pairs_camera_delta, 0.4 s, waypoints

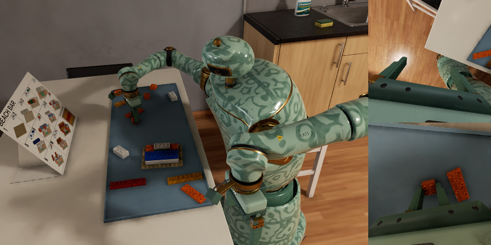R -228 -22 1405, 6 82 56, -45 -48 75, 30. L 137 232 712, 5 82 56, -29 -53 80, 110. Base. Camera 792, -5 -83 -56

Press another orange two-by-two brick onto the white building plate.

R: position x=+26 y=-9 z=-45 rotation rx=+0.1 ry=+3.5 rz=+2.6 grip=-30 | L: position x=+0 y=+0 z=+0 | base forward=+0 left=+0 turn_left=+0.0
